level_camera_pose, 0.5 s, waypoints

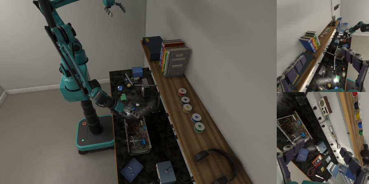R -35 809 572, 67 74 4, 66 -56 -50, 116. L -153 413 1266, 60 45 -66, -74 1 -67, 116. Camera 1278, 0 72 70, 100 0 0
R491702393567574504566444450116 L462603566560545434426501433116

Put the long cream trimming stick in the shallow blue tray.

R482722394569572512532485406116
